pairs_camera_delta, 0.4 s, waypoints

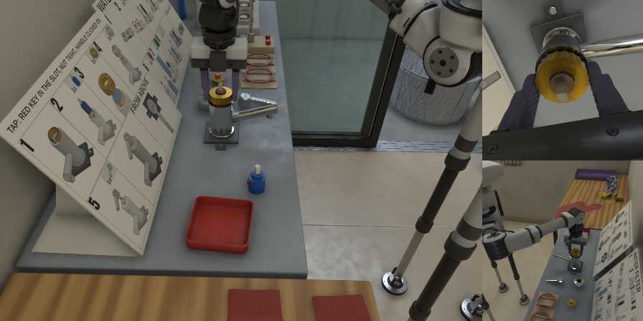R -44 -145 873, -1 76 65, 100 3 -3, 50. Camera 575, 1 -75 -66

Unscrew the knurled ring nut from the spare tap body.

position x=+1 y=-1 z=-1 rotation rx=+0.2 ry=-21.3 rz=-18.5 grip=-13
